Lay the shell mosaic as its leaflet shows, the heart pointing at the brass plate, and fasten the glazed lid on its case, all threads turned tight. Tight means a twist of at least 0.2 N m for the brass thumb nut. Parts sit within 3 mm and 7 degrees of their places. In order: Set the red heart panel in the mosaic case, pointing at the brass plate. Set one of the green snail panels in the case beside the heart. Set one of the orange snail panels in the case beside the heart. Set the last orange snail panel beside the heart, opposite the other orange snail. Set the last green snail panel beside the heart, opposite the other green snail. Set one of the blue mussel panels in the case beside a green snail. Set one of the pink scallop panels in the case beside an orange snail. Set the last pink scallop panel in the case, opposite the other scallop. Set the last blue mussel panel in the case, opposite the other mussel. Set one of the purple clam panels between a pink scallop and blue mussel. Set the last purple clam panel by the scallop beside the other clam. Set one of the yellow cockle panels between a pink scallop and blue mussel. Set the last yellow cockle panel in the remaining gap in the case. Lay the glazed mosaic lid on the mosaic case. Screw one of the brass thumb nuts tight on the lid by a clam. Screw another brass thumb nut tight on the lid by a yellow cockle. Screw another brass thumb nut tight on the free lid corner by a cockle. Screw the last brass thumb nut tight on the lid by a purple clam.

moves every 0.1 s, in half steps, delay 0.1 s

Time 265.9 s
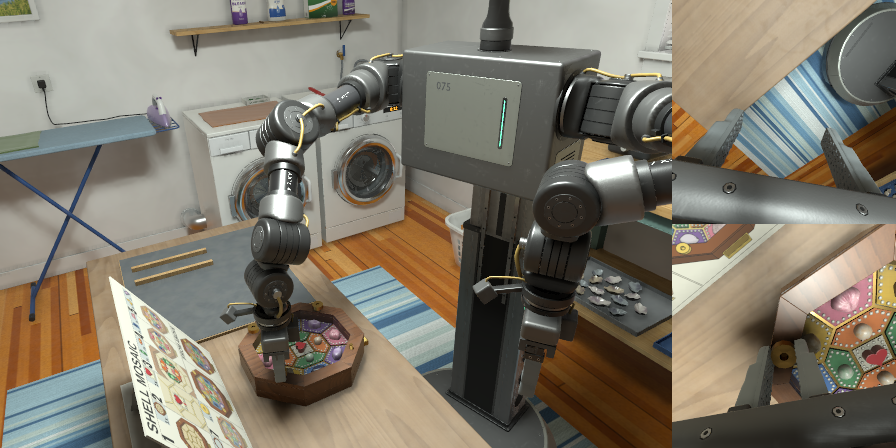C527 R465673433500600500487500599023e474567484 L568638393497600501541500591081e623547373

hold
hold
R500502500500546500500
R500502500500590500500
R500502500500614500500
R500502500500616500500
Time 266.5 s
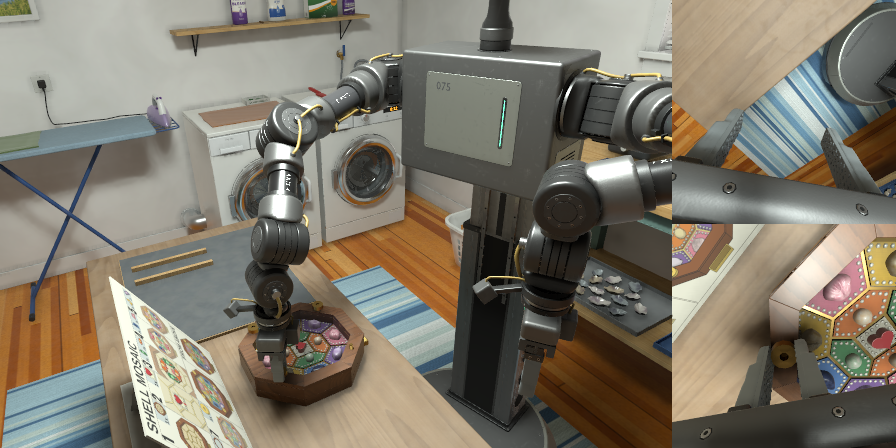C527 R465673433500600500516500599023e473569485 L568638393497600501541500591081e623547373

R500502500500614500500
R500502500500614500500
R500502500500614500500
R500502500500614500500
R500502500500612500500
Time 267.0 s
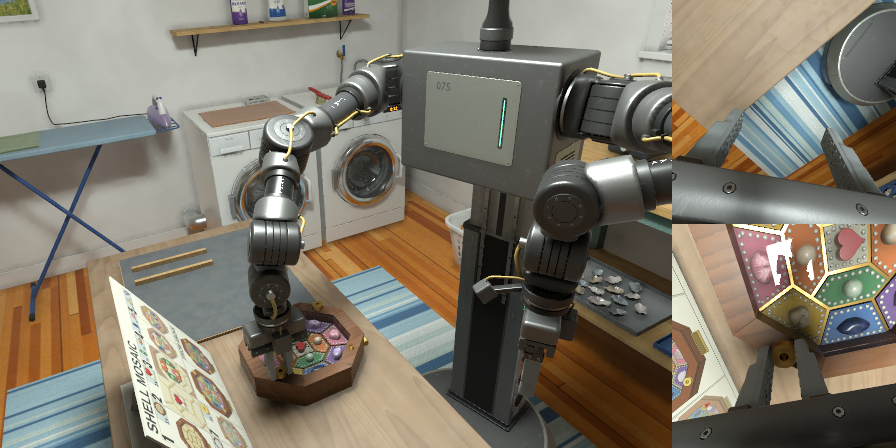C527 R465673433500600500588500547023e472576487 L568638394497600501541500591081e623547373

R500502500500612500500
R500502500500614500500
R500502500498612501500
R500502500498612501500
R500502500500614500500
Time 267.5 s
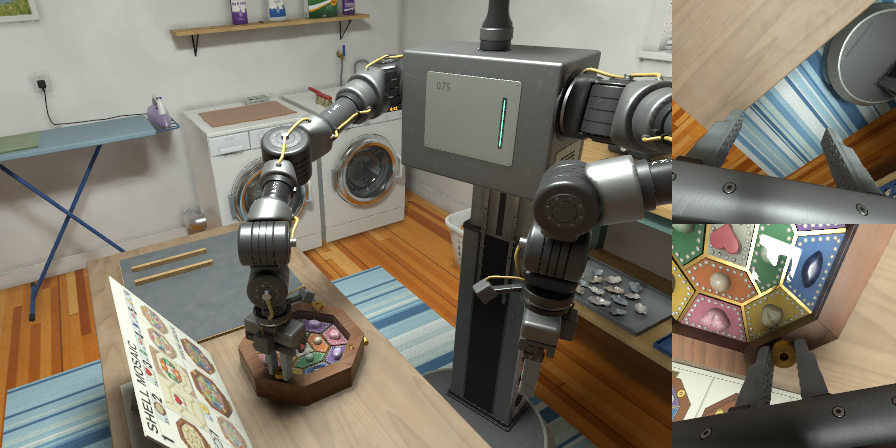C527 R465673433500600500587500450023e472582489 L568638393497600501541500591081e623547373

R500502500500614500500
R500502500500614500500
R500502500500612500500
R500502500500612500500
R500502500500614500500
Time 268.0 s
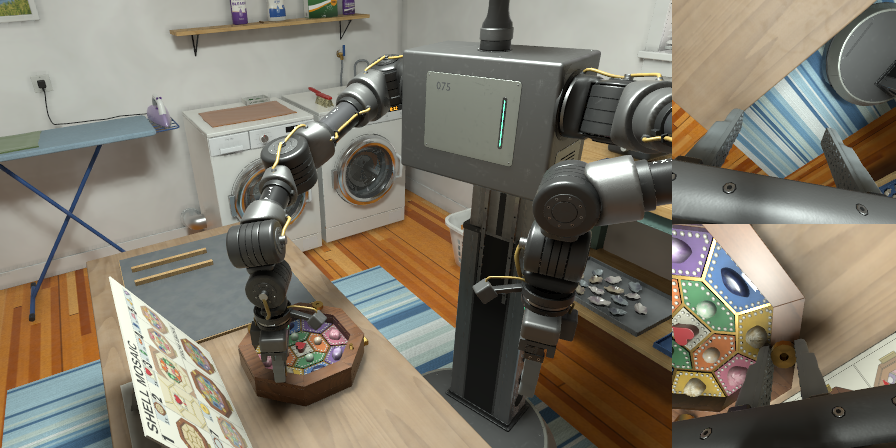C527 R465673433500600500493500400023e473586490 L568638393497600501541500591081e623547373

R500502500500614500500
R498502501500614500500
R498502501500614500500
R500502500500612500500
R501502502500612500500
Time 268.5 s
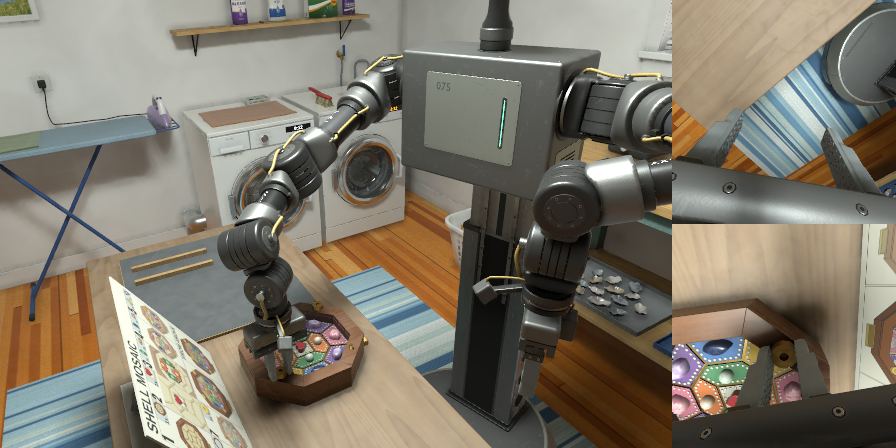C527 R465673433500600500411500454023e474590490 L568638393497600501541500591081e623547373

R501502502500614500500
R501502502500614500500
R501502502500612500500
R501502502500604500515
R501502502500570500500e499496498
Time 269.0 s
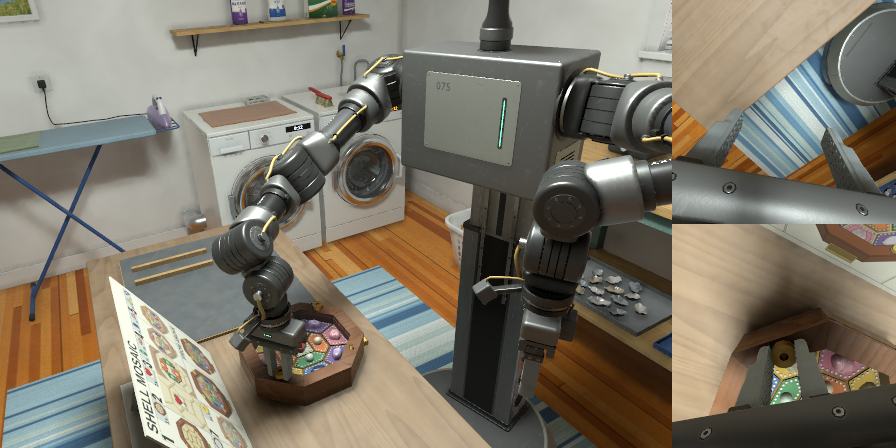C527 R465673433500600500413500550023e475593491 L568638393497600501541500591081e623547373

R501502502500524500500
R500502500500464500500
R502504499500414500500
R500502497500390500500
R499500498500386500500
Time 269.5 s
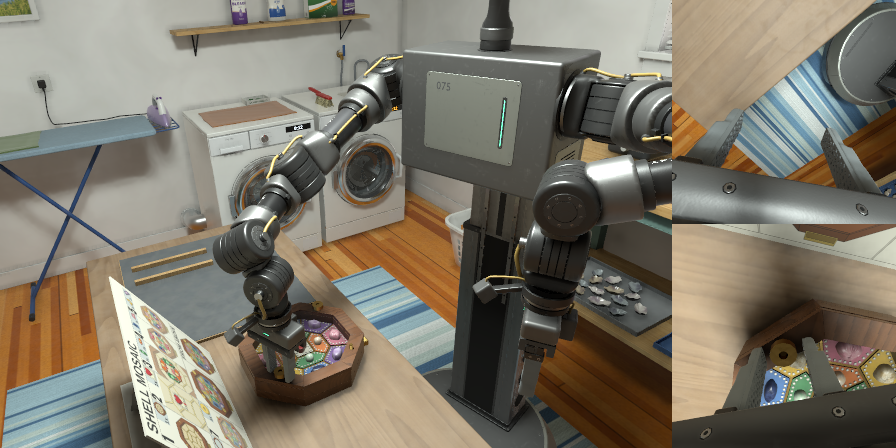C527 R465673433500600500414500552038e475592491 L568638394497600501541500591081e622547373

R500500500500386500500
R500502500500384500500
R500502500500384500500
R499502498500386500500
R498502501500386500500
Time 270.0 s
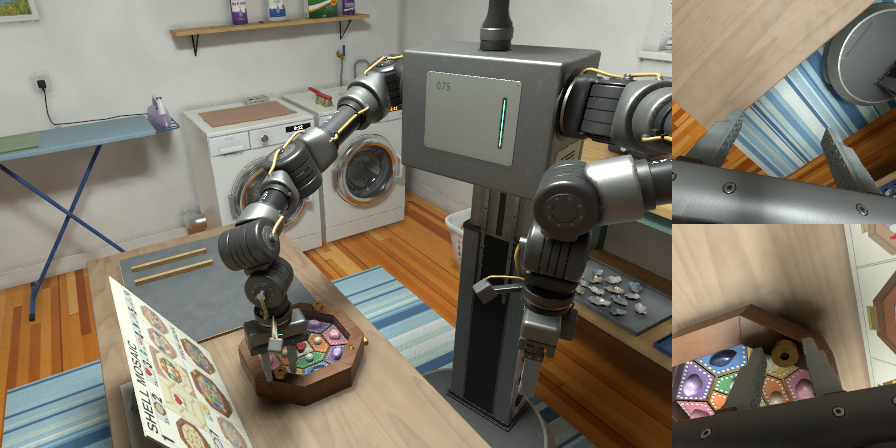C527 R465673433500600500411500454038e474589490 L568638394497600501541500591081e622547373

R500502500500386500500
R500502500500386500500
R500502500500386500500
R499502498500386500500
R499502498500386500500
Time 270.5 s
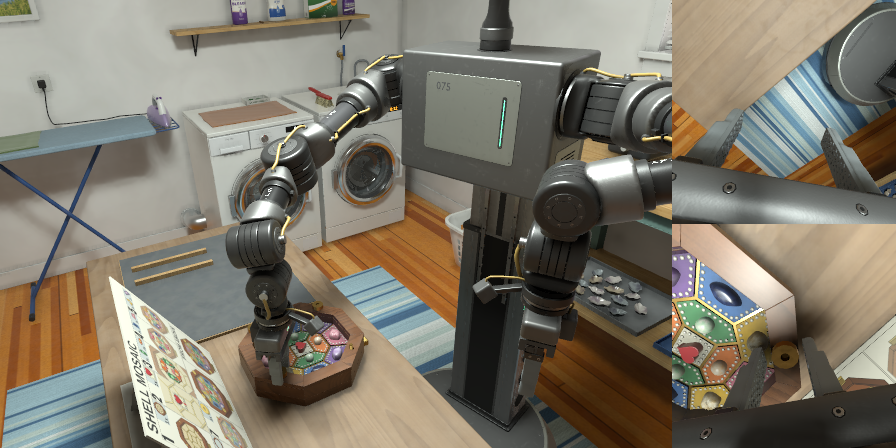C527 R465673433500600500493500400038e472586490 L568638394497600501541500591081e622547373

R502502499500386500500e495470494
R500500500500386500500
R500502500500386500500
R500502500500388500500
R500502500500386500500
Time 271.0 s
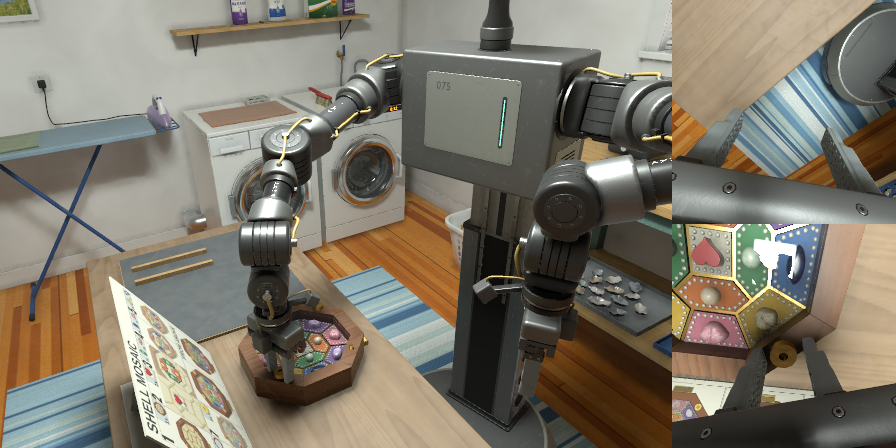C527 R465673433500600500581500442038e472580488 L568638394497600501541500591081e622547373

R499502498500386500500
R500502500500386500500
R500500500500386500500
R500502500500386500500
R500502500500388500500
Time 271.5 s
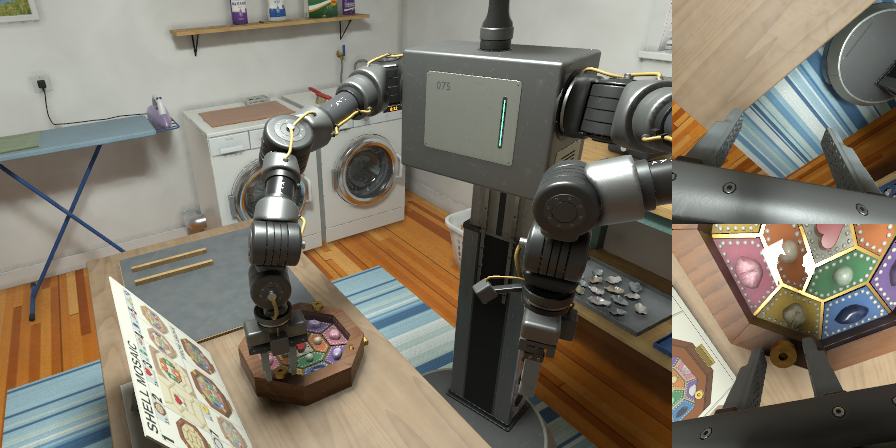C527 R465673433500600500592500540038e472574487 L568638394497600501541500591081e622547373

R500502500500388500500e500476494
R500502500502384499462
R500502500502384499500
R500500500500392500500
R500502500500432500500
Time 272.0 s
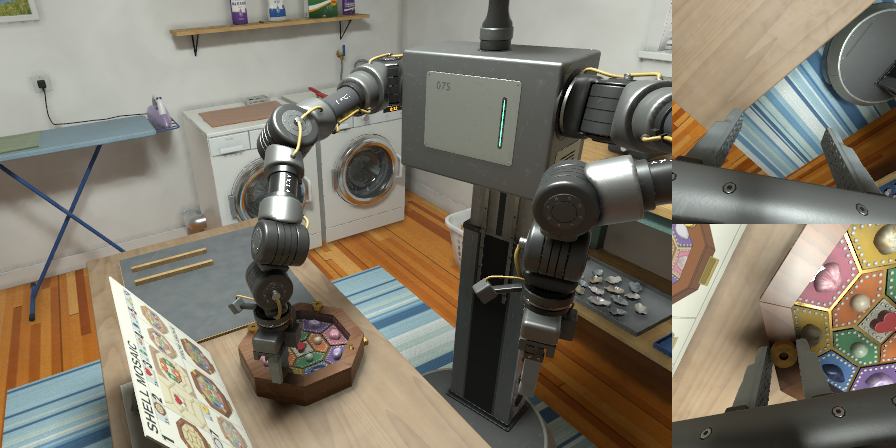C527 R465673433500600501514499599025e474569485 L568638394497600501541500591081e622547373

hold
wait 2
R500502500500500500500
hold
hold
R500502500500546500500
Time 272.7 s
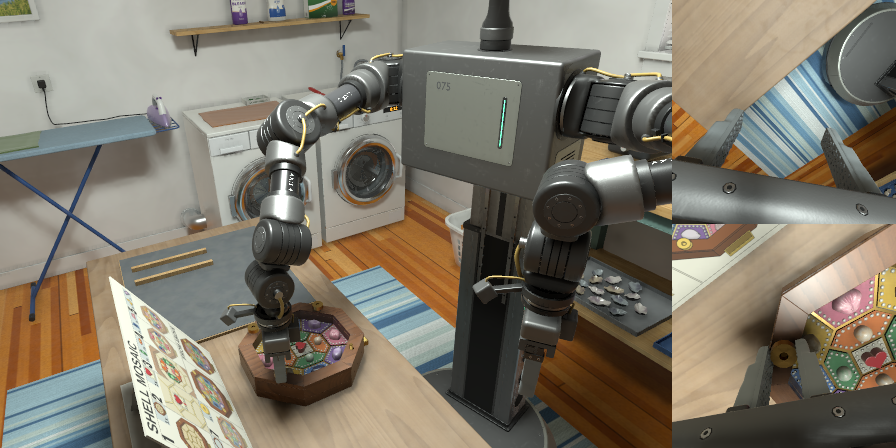C527 R465673433500600500484500599025e474567484 L568638394497600501541500591081e622547373

R500502500500590500500
R500502500500612500500
R500502500500614500500
R500502500500614500500
R500502500498614501500
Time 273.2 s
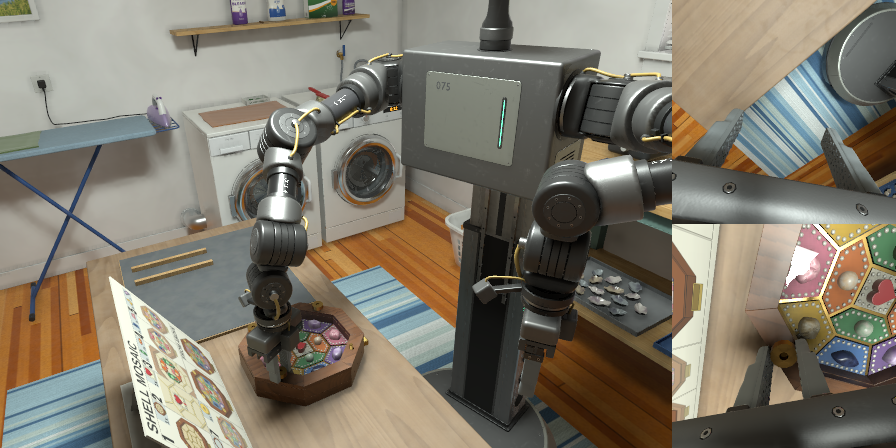C527 R465673433500600501561499579025e473571485 L568638393497600501541500591081e622547373

R500502500498612501500
R500502500498612501500
R500502500498612501500
R500502500498612501500
R500502500500614500500
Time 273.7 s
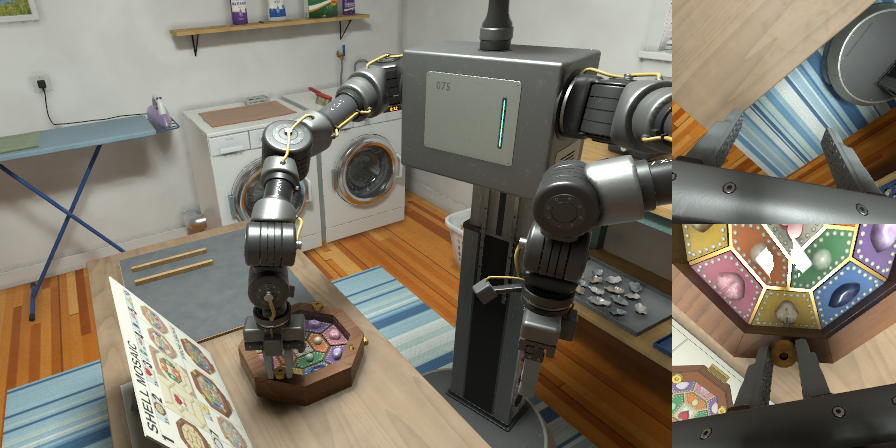C527 R465673433500600500600500491025e472578487 L568638393497600501541500591081e623547373

R501502502500614500500
R501502502500612500500
R501502502500612500500
R501502502500614500500
R501502502500614500500
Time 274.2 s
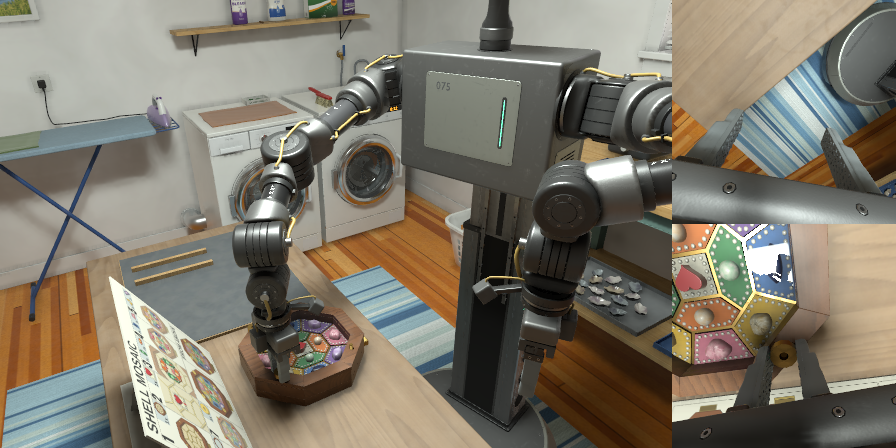C527 R465673433500600500554500416025e472583489 L568638393497600501541500591081e622547373

R501502502500612500500
R500502500500612500500
R500502500500612500500
R500502500500614500500
R500502500500614500500
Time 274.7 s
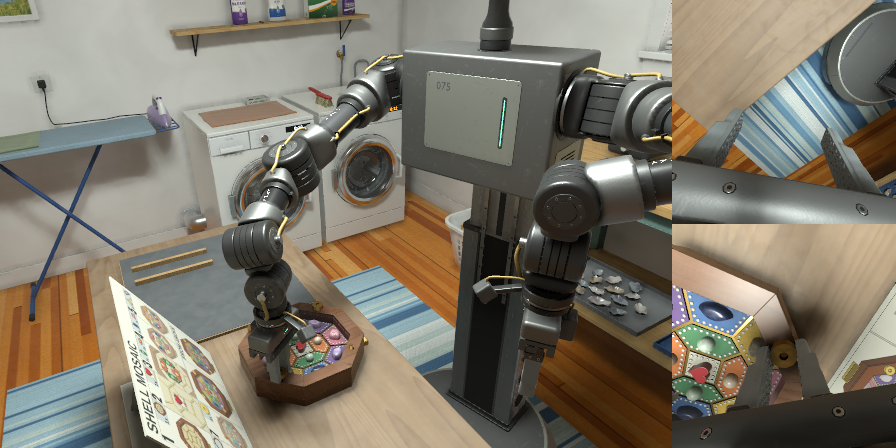C527 R465673433500600500448500414025e474587490 L568638394497600501541500591081e622547373

R500502500500614500500
R500502500498614501500
R500502500498614501500
R500502500500612500500
R500502500500614500500
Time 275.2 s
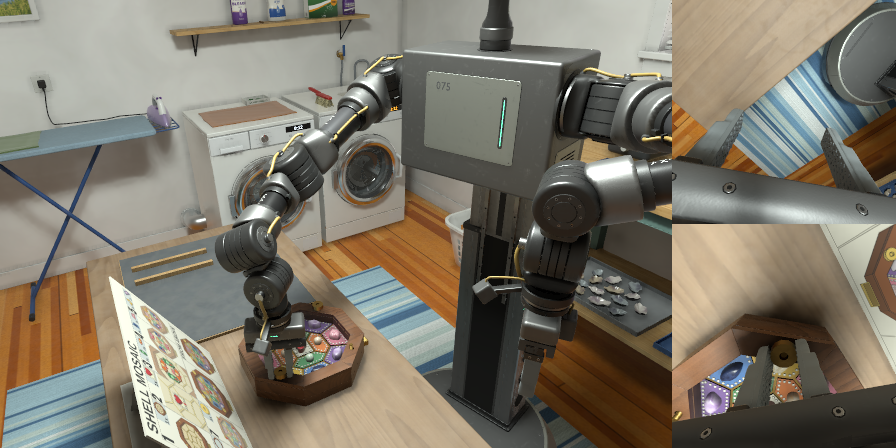C527 R465673433500600500400500499025e474591490 L568638393497600501541500591081e622547373

R500502500500614500500
R500502500500606500513
R500502500500568500500
R500502500500524500500
R500502500500462500500
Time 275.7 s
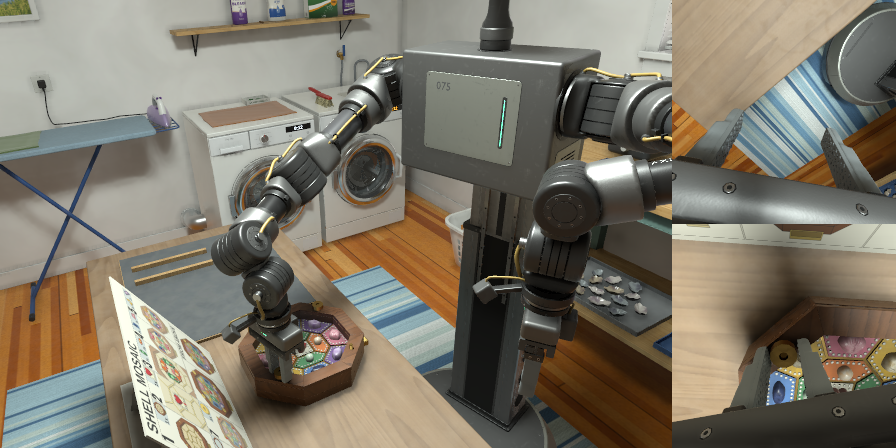C527 R465673433500600500430500572036e475593491 L568638394497600501541500591081e622547373

R502502499500414500500
R500502500500390500500
R500502500500386500500
R500502500500386500500
R500502500500384500500
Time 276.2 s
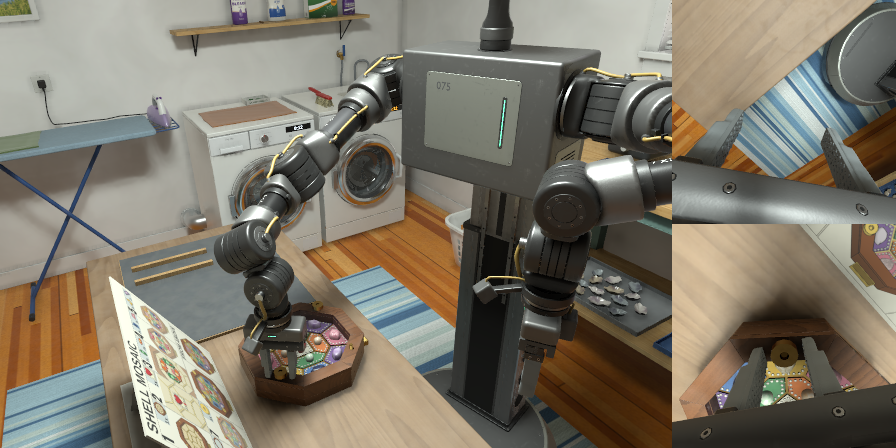C527 R465673433500600500400500501038e475592490 L568638394497600501541500591081e622547373

R500502500500386500500
R499502498500386500500
R499500498500386500500e492476494
R500502500500386500500
R498502501500386500500
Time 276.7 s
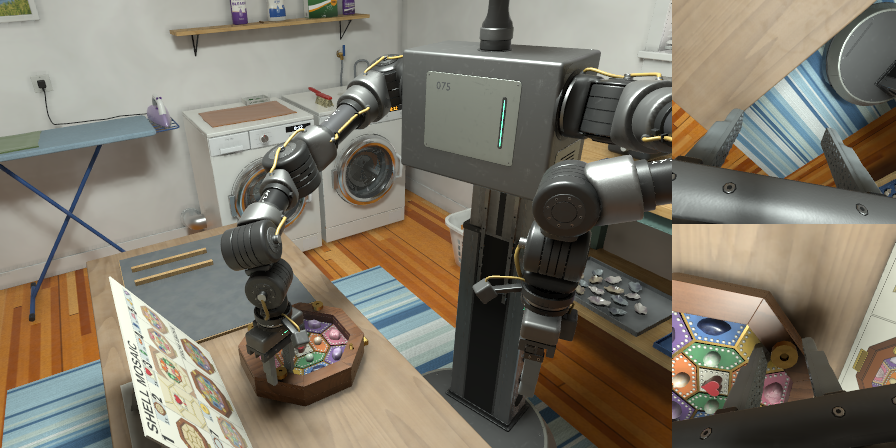C527 R465673433500600500439500421038e474589490 L568638394497600501541500591081e622547373

R500502500500384500500
R500502500500386500500
R500502500500386500500
R500502500500386500500
R499500498500386500500
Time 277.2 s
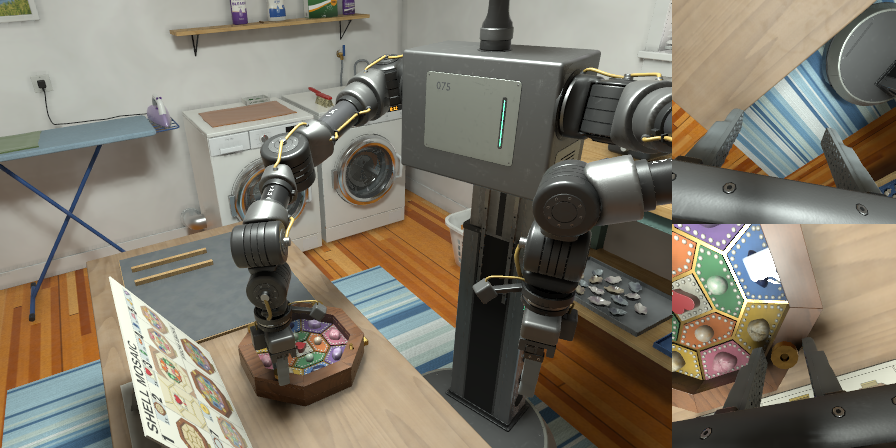C527 R465673433500600500545500411038e472585489 L568638394497600501541500591081e622547373

R500502500500384500500
R500502500500386500500
R500502500500386500500
R500502500500388500500
R499502498500386500500
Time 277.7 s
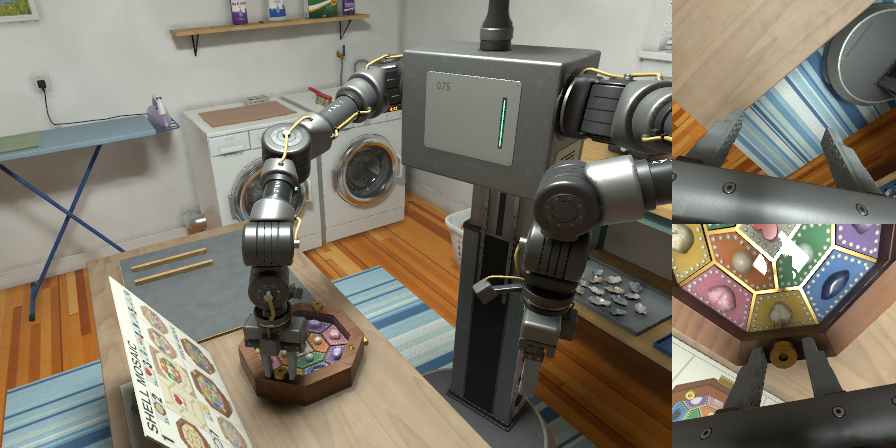C527 R465673433500600500600500492038e472580488 L568638394497600501541500591081e622547373

R500502500500386500500
R500500500500386500500
R500502500500386500500
R500502500500386500500
R500502500500384500462
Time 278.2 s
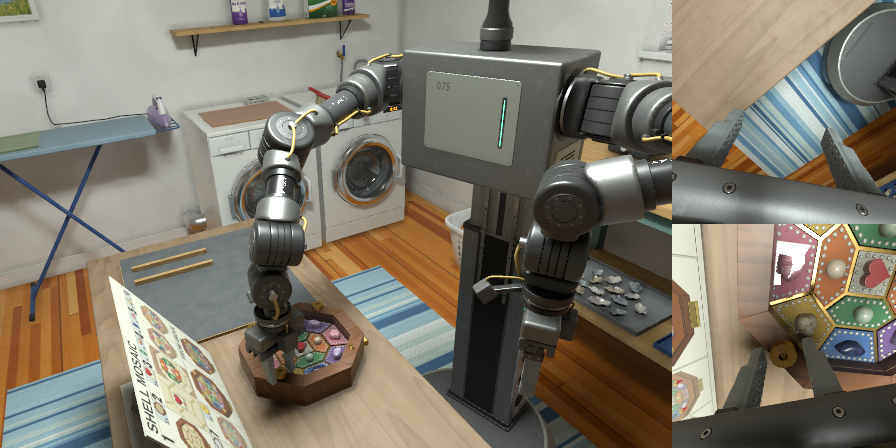C527 R465673433500600500559500580038e472573486 L568638394497600501541500591081e622547373

R500500500500384500500
R499500498500394500500
R500502500502432499500
R500502500502474499500
hold
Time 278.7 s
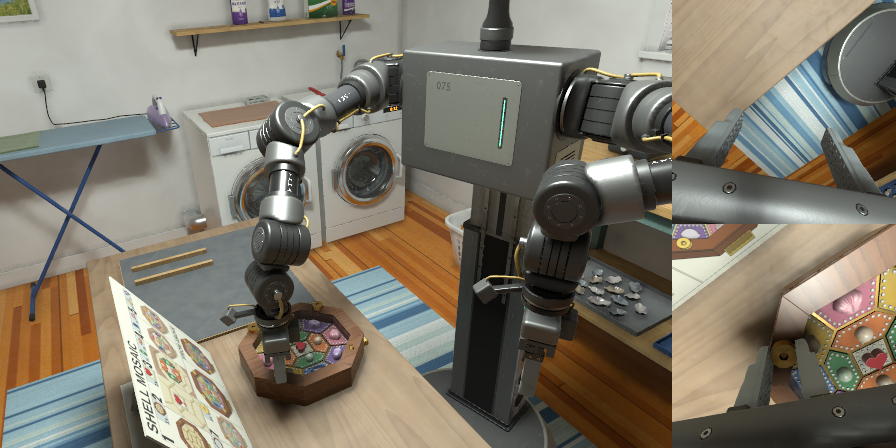C527 R465673433500600500482500598024e474568484 L568638394497600501541500591081e622547373

hold
hold
hold
R500502500501544502500
R500502500501588502500
R500502500500610500500
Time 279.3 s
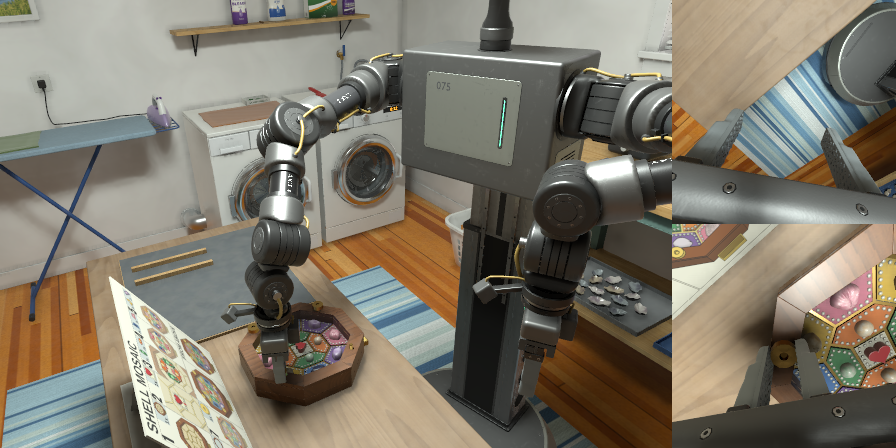C527 R465673433500600500501500600024e474568484 L568638394497600501541500591081e622547373

R500502500500610500500
R500502500500610500500
R500502500500612500500
R500502500498612501500
R500502500498612501500
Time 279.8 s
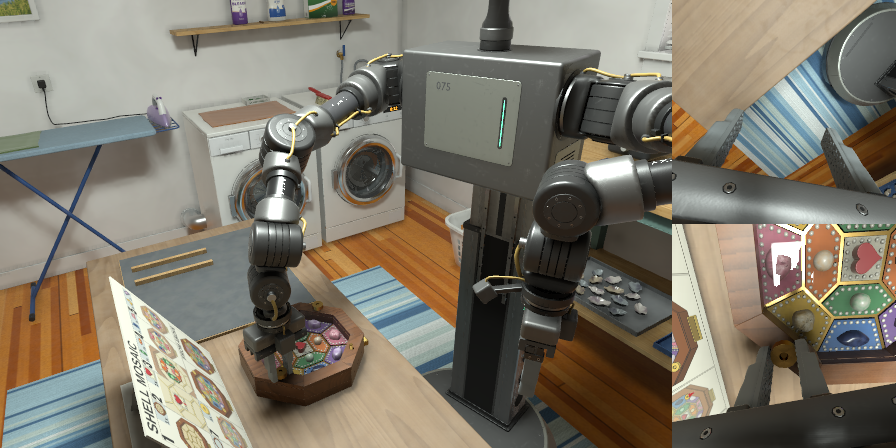C527 R465673433500600501578500562024e473575486 L568638393497600501541500591081e623547373

R500502500500610500500
R500502500500610500500
R500502500500608500500
R500502500498610501500
R500502500498612501500
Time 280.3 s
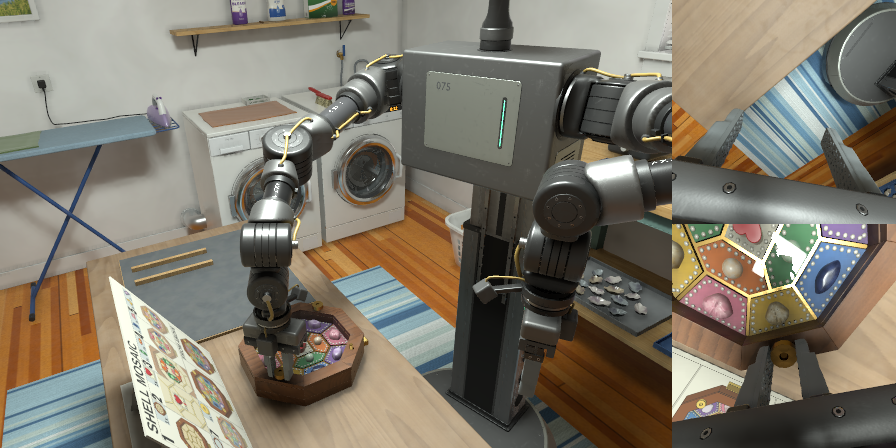C527 R465673433500600500595500469024e472580488 L568638393497600501541500591081e623547373

R500502500500612500500
R500502500500610500500
R500502500500608500500
R500502500500596500500
R500502500500584500500
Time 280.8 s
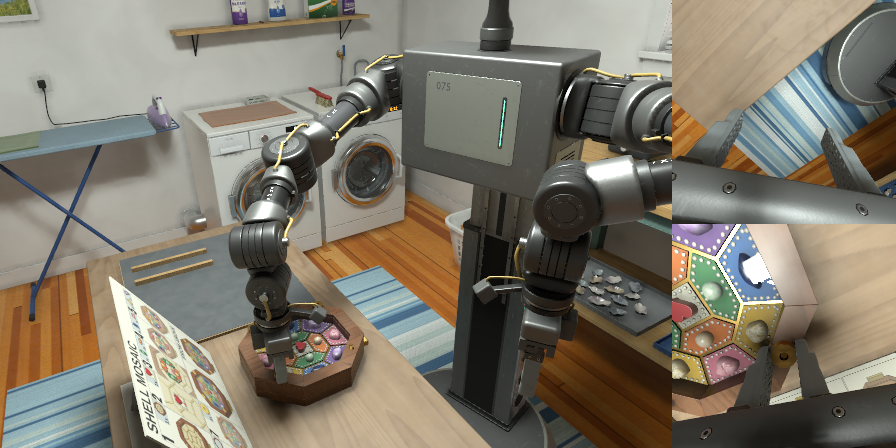C527 R465673433500600500518500402024e473585489 L568638393497600501541500591081e622547373

R500502500500576500500
R500502500500576500500
R500502500500574500500
R500502500498574501500
R500502500498574501500
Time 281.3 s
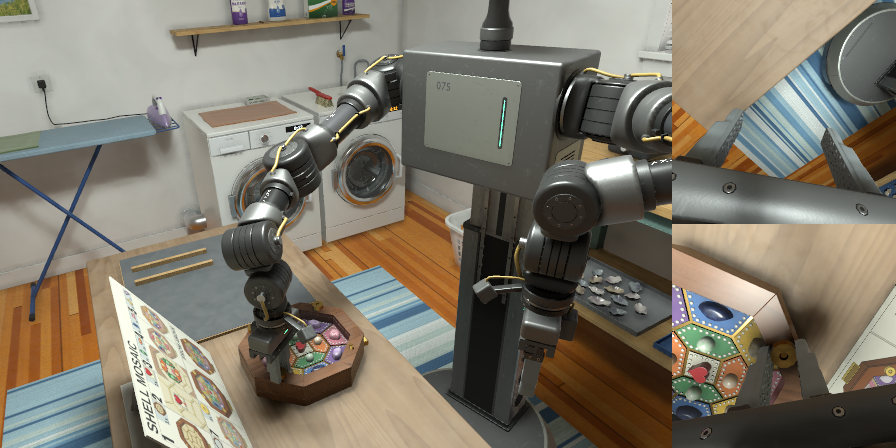C527 R465673433500600500451500413023e474588489 L568638393497600501541500591081e622547373

R500502500500574500500
R500502500500574500500
R500502500500574500500
R500502500500576500500
R500502500500576500500
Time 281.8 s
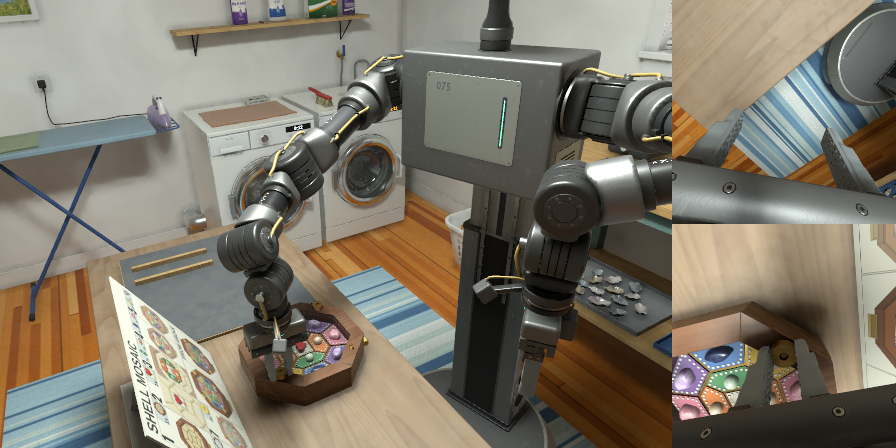C527 R465673433500600500411500455023e475590490 L568638393497600501541500591081e622547373

R502502499498574501500
R502502499498574501500
R500502500500486500500
hold
hold
